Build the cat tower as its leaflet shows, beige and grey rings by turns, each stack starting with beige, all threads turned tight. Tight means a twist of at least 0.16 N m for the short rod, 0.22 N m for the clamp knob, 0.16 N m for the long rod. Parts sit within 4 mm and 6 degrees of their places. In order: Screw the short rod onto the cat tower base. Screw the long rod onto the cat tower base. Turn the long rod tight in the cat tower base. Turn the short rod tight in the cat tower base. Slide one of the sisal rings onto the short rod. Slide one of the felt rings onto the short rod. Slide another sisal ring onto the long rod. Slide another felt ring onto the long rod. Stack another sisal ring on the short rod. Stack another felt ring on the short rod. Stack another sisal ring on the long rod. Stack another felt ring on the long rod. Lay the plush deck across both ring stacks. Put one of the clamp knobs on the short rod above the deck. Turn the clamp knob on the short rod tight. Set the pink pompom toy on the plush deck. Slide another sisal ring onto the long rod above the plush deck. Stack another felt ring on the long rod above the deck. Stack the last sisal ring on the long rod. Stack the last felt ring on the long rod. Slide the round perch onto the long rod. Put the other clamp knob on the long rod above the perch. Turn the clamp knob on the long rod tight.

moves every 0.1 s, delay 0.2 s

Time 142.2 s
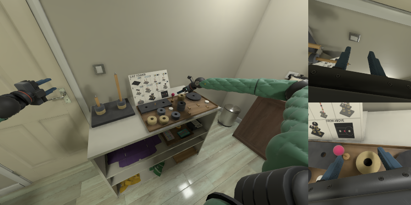C535 R568620476450567555574500568086e660550341 L359558386506500600500400500044e310579214 E478534

hold
hold
hold
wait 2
R498497498
R497497498
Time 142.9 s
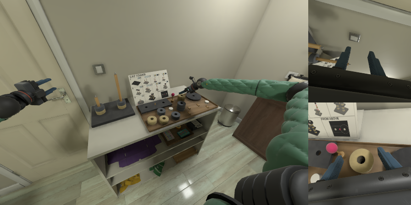C535 R571621477450567555574500568086e661551341 L359558386506500600500400500044e310579214 E478534

hold
hold
hold
R499506499e491495511
R498515500e490498512
R496523501500500500500
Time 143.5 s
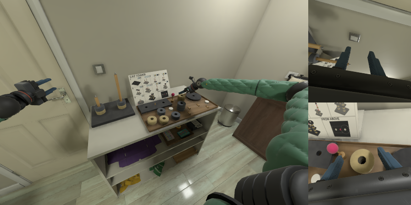C535 R571621477450567555574499568086e661551341 L359558386506500600500400500044e310579214 E478534

R496528501
R497522502
R499516500
R499507499
R499500498
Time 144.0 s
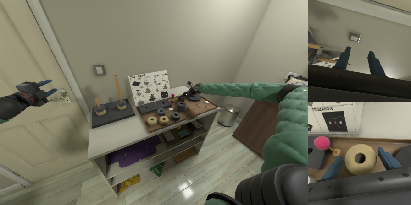C535 R569636478450567555574500568086e657554345 L359560386506500600500400500044e311580214 E478534

hold
R499497498500500500460
R499498499500500500460
R500498499500500500460
R500498498500500500460
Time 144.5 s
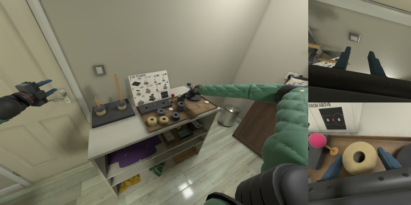C535 R569637478450567555574500568085e657555345 L359560385506500600500400500044e311580214 E478534

R500496498500501500490
R499489498500501500490
R498479498500500500490
R496463497
R491452495e500487499
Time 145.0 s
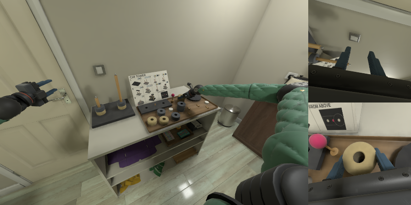C535 R569635478450567555574500567068e658554344 L359560385506500600500400500044e310580214 E478534

R477455490e495484505
R462466484
R451478480
R447487478
R446491477
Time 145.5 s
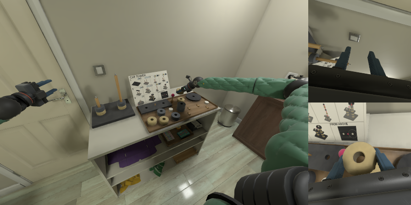C535 R560617475450567555574500567068e658548344 L359560386506500600500400500044e310580214 E478534

R448492477e479490521
R447491477e477489522
R448490477e476490522
R447491477e473494524
R447491478e472493524
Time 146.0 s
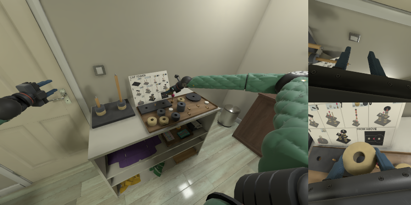C535 R530612463450567555574500567068e649543352 L359560385506500600500400500044e311580214 E478534

R447492478e468494526
R446491477e466493526
R448491477
R447491477
R449492478e460497526
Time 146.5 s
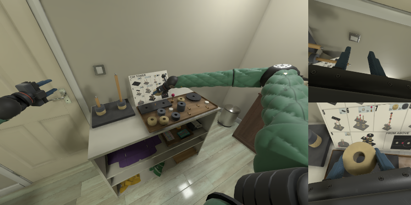C535 R502608451450567555574500567068e636539363 L359560385506500600500400500044e311580214 E478534

R449492478e458493525
R447491477e455494525
R448491478e453497524
R447491479e452498523
R448492479e451496521
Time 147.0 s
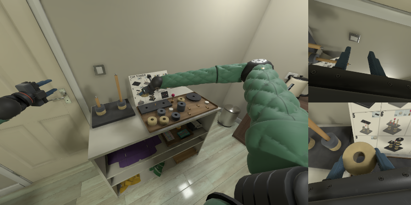C535 R474604440450567555574500567068e617536375 L359560385506500600500400500044e311580214 E478534

R447491480e448496520
R448491481e447497518
R447491482e445497516
R447492484e444497514
R446491486e441500513
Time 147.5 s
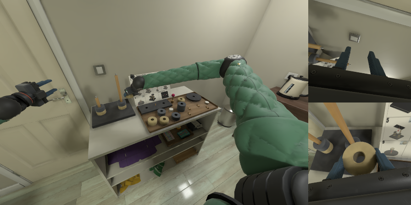C535 R448601431450567555574500567068e598534382 L360560385506500600500400500044e311580214 E478534

R445491488e442499510
R446492491e440501508
R446492494e440502505
R446491498e440503503
R447493501e441503500
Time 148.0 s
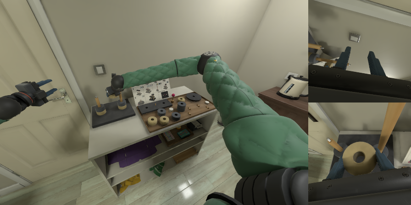C535 R419598424450567555574500567068e570531388 L360560385506500600500400500044e312580214 E478534

R449492503
R456494503
R474501501
R490507500
R500506501
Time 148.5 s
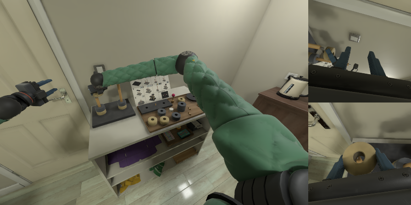C535 R390595425450567555574500567068e541532387 L360560385506500600500400500044e313580214 E478534

hold
R502499499
hold
hold
hold
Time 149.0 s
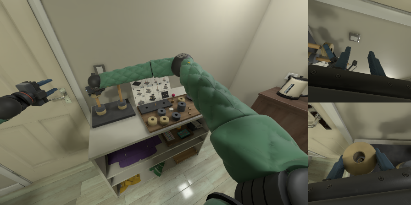C535 R388597426450567555574500567068e540533387 L361560385506500600500400500044e312580214 E478534

hold
hold
R503498499
R504498499
R504498500
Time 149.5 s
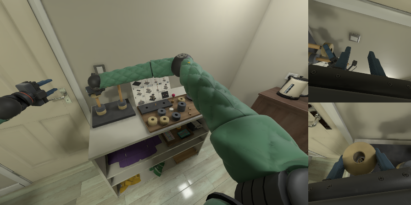C535 R388598425450567555574500567068e540533387 L360560385506500600500400500044e312580214 E478534

hold
hold
hold
R498503500
R495507500e484507499
R496509500
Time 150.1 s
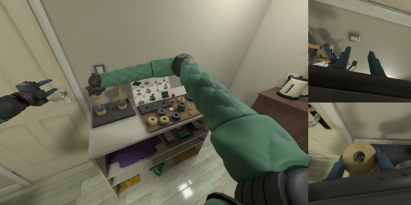C535 R389598426450567555574500567068e540534387 L360560385506500600500400500044e312580214 E478534

R500509500
R502514500500500500500
R502518499
R502528499
R502535499e489526501
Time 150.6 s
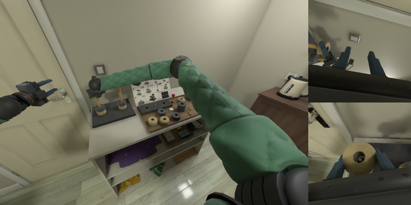C535 R387605426450567555574500567068e538538388 L360560385506500600500400500044e312580214 E478534

R501534499e488523500
R501526499e489521500
R502518499e491517499
R502510499
R502504499
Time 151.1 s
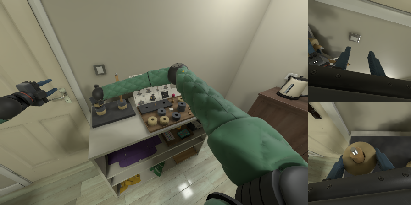C535 R387620426450567555574500567068e537546388 L360561385506500600500400500044e312580214 E478534

hold
hold
hold
hold
hold
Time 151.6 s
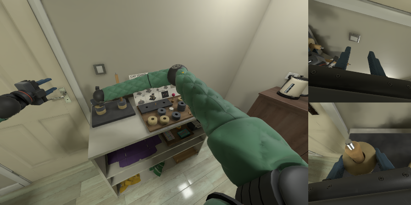C535 R387622426450567555574500567068e536547388 L360559385506500600500400500044e312579214 E478534

R501498499
R500498499
hold
hold
hold
R502498499500500500518
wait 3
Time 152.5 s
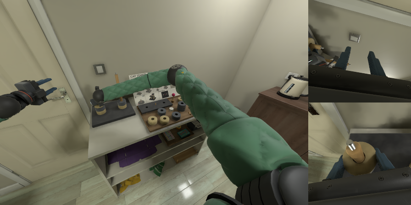C535 R387622426450567555574500567068e536547388 L360559385506500600500400500044e312579214 E478534

hold
hold
R504497497
R509493491
R519488485
R532483479e523491502
